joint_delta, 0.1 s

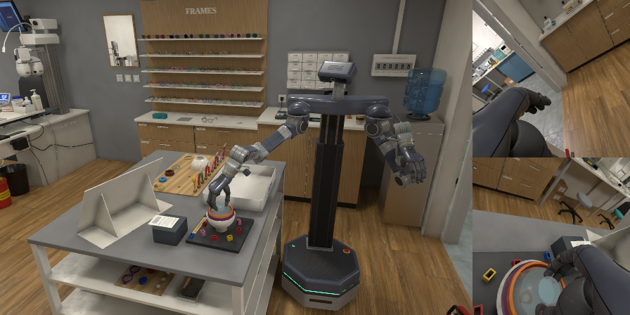R joints 41 73 -41 44 20 -76 35, 653 -524 982, -1 1 -100, 67 -74 -2, 37, tips 15 19 125, 24 71 126, 7 70 125, -10 43 56, -22 42 51. L joints 52 42 -33 135 29 -114 19, 416 289 1063, 22 3 -98, -96 -17 -22, 96, tips 15 12 123, 21 -106 124, 4 -106 125, -13 -107 122, -28 -104 102. Torso joints 576. Base. Camera 1805 -231 1688, -91 -17 -38, -18 98 -2

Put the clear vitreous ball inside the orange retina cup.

R500499500499500500500515t500491500i500512500m500513500r500499502l500499501 L500501500500500500500500 B500500500
